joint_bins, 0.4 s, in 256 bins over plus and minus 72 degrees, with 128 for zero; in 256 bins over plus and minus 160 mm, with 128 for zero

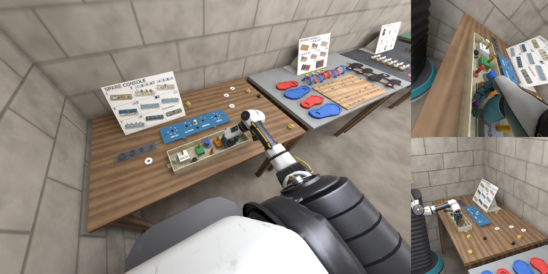R joints 9 38 90 71 -84 -67, 416 -356 39, 0 0 -100, 38 93 0, 17, tips 15 31 125, 24 64 126, 6 62 125, -10 40 61, -21 39 55. Torso joints 428. Base. Head -25 52. Camera 60 -37 704, 55 -26 -79, -42 -91 0

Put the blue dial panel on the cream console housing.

127 136 140 135 126 139 63 128 124 128 128 131 128 128 132 129 128 129 130 127 128 130 128 128 128 128 128 128
